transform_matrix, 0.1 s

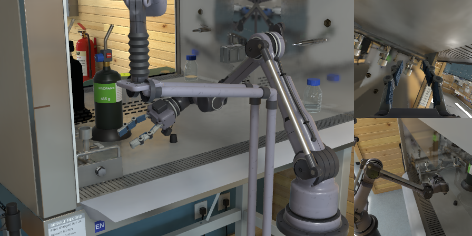R 522 182 80, 8 91 -41, -93 -8 -36, 50. Camera -701 937 548, 76 -58 -28, -61 -79 -1
matrix: 0.362 -0.929 0.076 0.522 -0.405 -0.083 0.911 0.182 -0.840 -0.360 -0.406 0.080; gripper: 0.050

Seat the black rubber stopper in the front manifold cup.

matrix: 0.460 -0.883 0.093 0.526 -0.494 -0.167 0.853 0.162 -0.738 -0.439 -0.513 0.082
